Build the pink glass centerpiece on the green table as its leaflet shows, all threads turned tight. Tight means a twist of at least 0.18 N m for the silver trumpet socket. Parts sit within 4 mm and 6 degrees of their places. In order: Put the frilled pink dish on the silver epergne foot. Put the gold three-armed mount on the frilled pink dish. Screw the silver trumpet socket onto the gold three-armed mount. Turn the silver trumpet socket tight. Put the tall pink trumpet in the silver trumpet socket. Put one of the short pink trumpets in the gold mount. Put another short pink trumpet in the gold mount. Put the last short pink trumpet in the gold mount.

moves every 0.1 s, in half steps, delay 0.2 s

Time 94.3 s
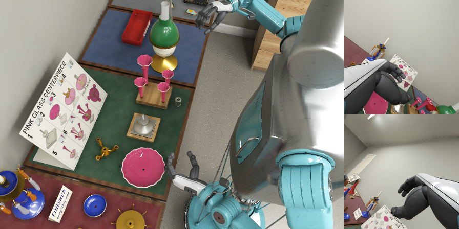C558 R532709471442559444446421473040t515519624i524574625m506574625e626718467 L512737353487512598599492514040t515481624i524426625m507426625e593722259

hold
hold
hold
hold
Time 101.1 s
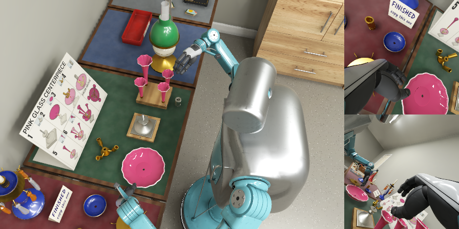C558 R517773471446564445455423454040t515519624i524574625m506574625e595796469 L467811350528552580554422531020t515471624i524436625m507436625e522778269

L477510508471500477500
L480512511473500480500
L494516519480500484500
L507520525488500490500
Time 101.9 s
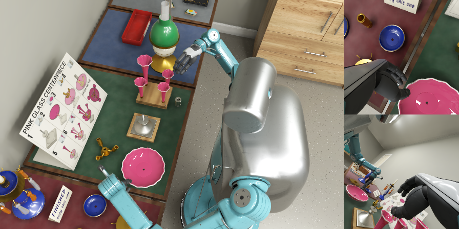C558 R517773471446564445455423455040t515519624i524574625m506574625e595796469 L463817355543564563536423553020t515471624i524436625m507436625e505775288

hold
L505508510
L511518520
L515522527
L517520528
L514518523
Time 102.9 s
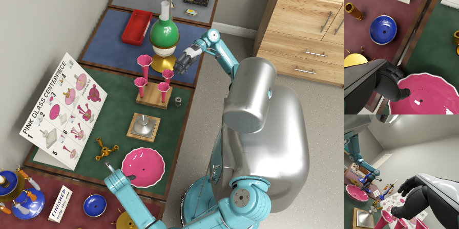C558 R517773471446564445455423455040t515519624i524574625m506574625e595796469 L467822361543564563536423553020t515471624i524436625m506436625e506778292

Lt500497500i500505500
Lt500497500i500505500m500497500
Lt500497500i500500499
Lt500497500i500499499
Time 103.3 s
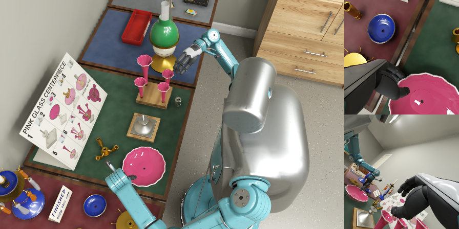C558 R517773471446564445455423455040t515519624i524574625m506574625e595796469 L468823362544564563537423553011t515467624i524440626m506440625e506778292

Lt500497501
Lt500497500
L500502500t500496500
Lt499495500i500499501
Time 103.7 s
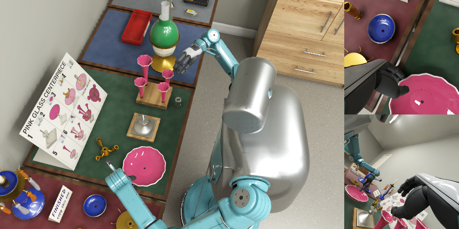C558 R517773471446564445455423455040t515519624i524574625m506574625e595796469 L468822362544564563537423553008t516463624i524441625m506440625e506778292

L500498500i500499500
L500486500502500499500t500498499i499502500m500501500
L500468500505500497500t501490496i499507498m500506498
L499454498515500490500t502482492i498512496m499511496
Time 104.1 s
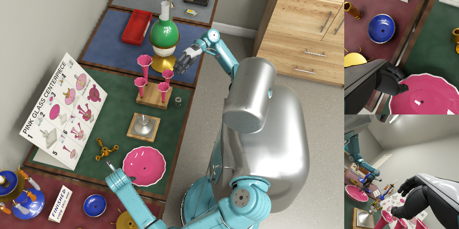C558 R517773471446564445455423455040t515519624i524574625m506574625e595796469 L468822362544564563537423553004t515459625i524440626m506439625e506778292

L497448497523500484500t503477489i498514495m499512495
L497452497526500482500
L499456498523500486500i497512495
L501474498513500491500t503479490
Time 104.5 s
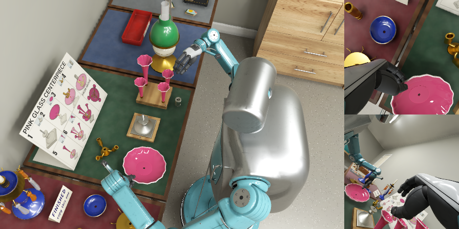C558 R517773471446564445455423455040t515519624i524574625m506574625e595796469 L468814362547555569531416545000t515456623i524442625m506441625e506777291

hold
L500498500502500499500
hold
hold
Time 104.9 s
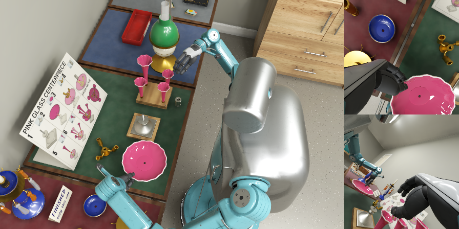C558 R517773471446564445455423455040t515519624i524574625m506574625e595796469 L468808362551545574525411537000t515456623i523442625m506442624e506776290

L499486525
L498472551501500498500e477486535
L499458577501500496500e468478555
L497450591
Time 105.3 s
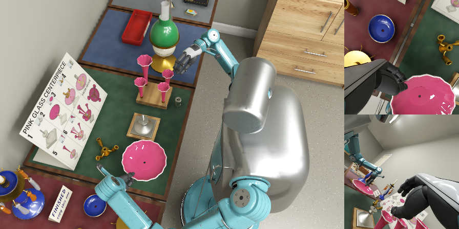C558 R517773471446564445455423454040t515519624i524574625m506574625e595796469 L468807364551544574525410536000t515456623i523442625m506441625e505776291

L497446599501500498500
L498448601499502498500e461450576
L497452605e462432574
L493456604e472436583
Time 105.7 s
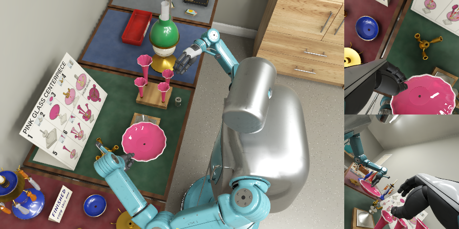C558 R517773471446564445455423454040t515519624i524574625m506574625e595796469 L467797382551544574524410537000t515455623i523442625m506442624e498771305

L492464600
L495478590501500498500e495454588
L498498566e499462560
L498514537e499478531
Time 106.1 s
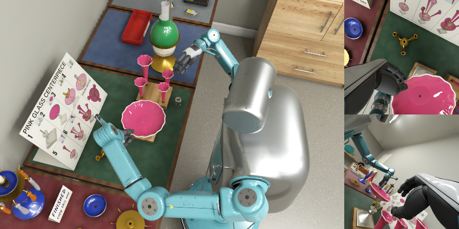C558 R517773471446564445455423454040t515519624i524574625m506574625e595796469 L466789402552544573524410537000t515455623i523442625m506442624e493758323

L499514512
hold
hold
Lt502479490
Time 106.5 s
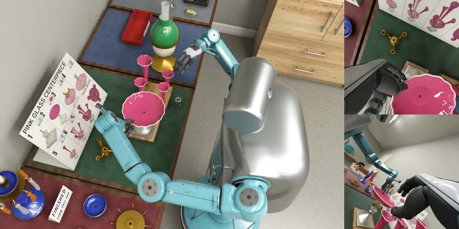C558 R517773471446564445455423455040t515519624i524574625m506574625e595796469 L466789414553544573523410538000t515456623i523442625m506442625e493752332

hold
hold
L500500500
hold
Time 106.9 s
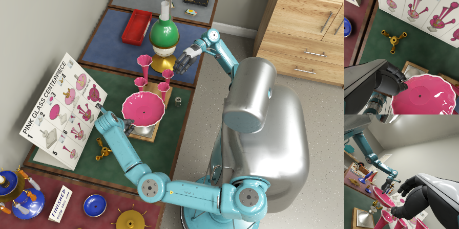C558 R517773471446564445455423455040t515519624i524574625m506574625e595796469 L466789414552544573523410538000t515455623i523442625m506442625e493753332

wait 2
L495500496
L491502495
L493500496
hold
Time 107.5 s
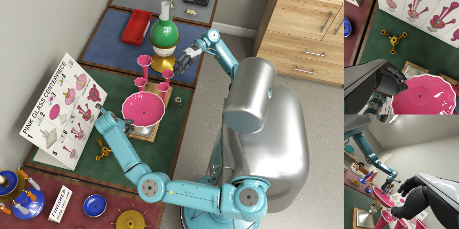C558 R517773471446564445455423455040t515519624i524574625m506574625e595796469 L465790414552544573523410538000t515455623i523442625m506442625e493753332

hold
hold
hold
hold
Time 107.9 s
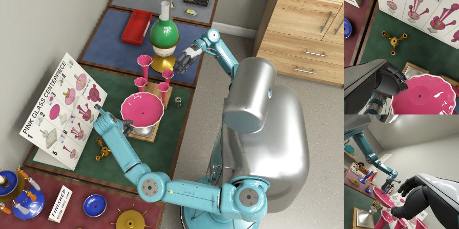C558 R517773471446564445455423455040t515519624i524574625m506574625e595796469 L464790413552544573523410538000t515455623i523442625m506442625e493752332

hold
L498502499e497492497
L497506497e495490496
L497508497e497494495
L499510498e499498498
L501510498t501479490i498512496e497498497
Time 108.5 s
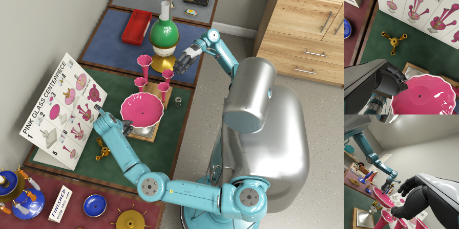C558 R517773471446564445455423455040t515519624i524574625m506574625e595796469 L464791413552544573523410538000t515455623i523442625m506442625e492751332

L499508498e497498497
L499510498e499498498
L499510498e498498499
L499510498e498498499
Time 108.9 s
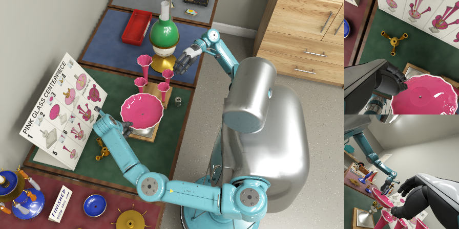C558 R517773471446564445455423455040t515519624i524574625m506574625e595796469 L464793413553544573523410537000t515455623i523442625m506442624e492751331

L499510498e496498499
L501510498e496498499
L501510498e498500499
L502510501e499498502
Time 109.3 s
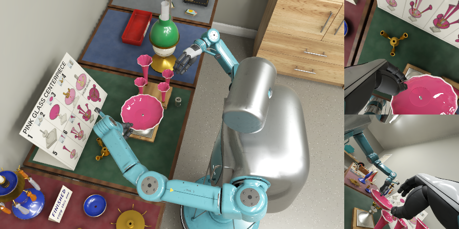C558 R517773471446564445455423455040t515519624i524574625m506574625e595796469 L464795413552544573523410537000t515456623i523442625m506442624e492750331

L500510500e498496501
L500508500e498496501
L500508500e498498501
L500508500
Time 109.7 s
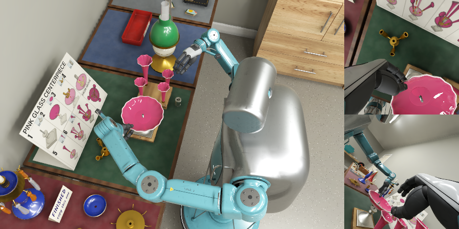C558 R517773471446564445455423454040t515519624i524574625m506574625e595796469 L464797413552544573523410538000t515456623i523442625m506442625e492749331

L502510501
L502510501
L500510500
L500510500
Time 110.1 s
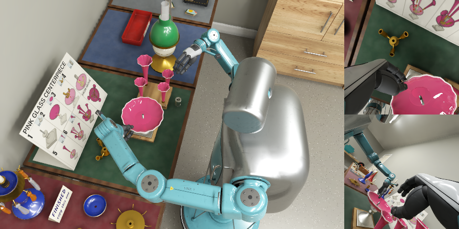C558 R517773471446564445455423455040t515519624i524574625m506574625e595796469 L464800413552544573523410538000t515456623i523442625m506442625e492750331

L500510500
L500508500501500498500
L500508500
L502508501
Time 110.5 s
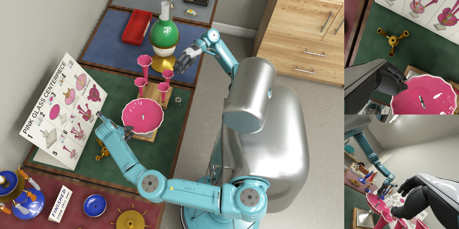C558 R517773471446564445455423455040t515519624i524574625m506574625e595796469 L464802413552544573524410538000t515456623i523442625m506442625e492751332

hold
hold
hold
hold
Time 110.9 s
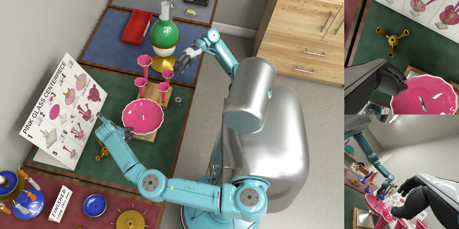C558 R517773471446564445455423455040t515519624i524574625m506574625e595796469 L464804413552544573523410538000t515455623i523442625m506442624e492752332

hold
L500500500500500500500t501489496i499506498m500506498
R497500497502500499500t500503500i500498500m500498500 L498498499t501500500i500501500m500501500
R476504476510496495500t500505500i500496500m500496500 Lt500501500i500499500m500499500
R453508453515494490500i500496500m500496500 Lt500501500i500498500m500498500
R433512437521494483500i500499500m500499500 Lt500501499i500497500m500497500
R423514428526492482500t500511498i499495499m500495499 L499500496t500498499i500501500m500501500
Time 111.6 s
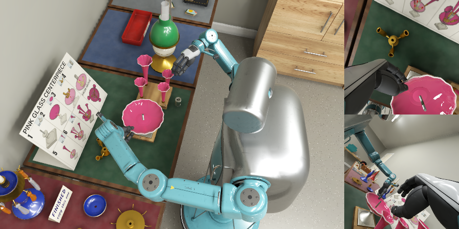C558 R514774468449568447454427450035t515522624i524572625m506572625e595796470 L464803413552545573523411538002t515458624i524441626m506441625e492751332

R418514422528490481500t500501500i500499500m500499500 L487488480t500504499i500496500m500496500
R416512422528490481500t500507498i500496499m500496499 L476472462501502502500t500516500i500490500m500490500
R414510421526490481500t500495501i501501501m500501501 L471462448505506512500t500525500i500484500m500483501
R414512421526492482500e386462536 L479460444508512523500t500522500i500488500m500487500
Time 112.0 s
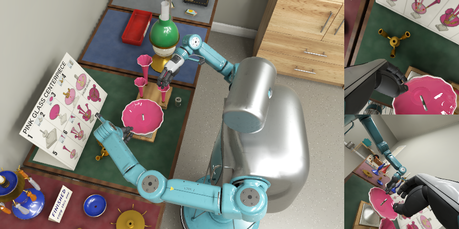C558 R498777453463583459448444435025t515528623i523569625m506569625e585792479 L462802410552544573523410538007t515461624i524439625m506439625e492751331

R416514424526492482500e374468512 L489464453511516528500t500511500i500494500m500494500
R416514424526490482500e368472489 L498472462512518531500t500501501i500499500
R415520426523490484500e370478467 L503476468513518533500t500498501m500501500
R415526426520492487500 L503476468513518533500e504492428
